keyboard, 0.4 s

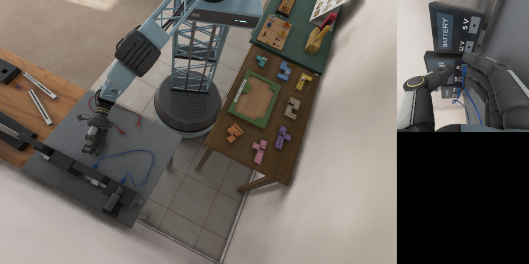R -378 1040 301, -17 17 -97, -4 98 18, 25, tips 0 -31 175, 30 8 177, 0 17 178, -30 17 178. Base. Camera 1113, 12 92 37, 99 -13 0

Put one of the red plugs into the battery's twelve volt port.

> a3 r6 w5 i1 j2 z2 thumb 0 -1 0 ring 0 1 -1
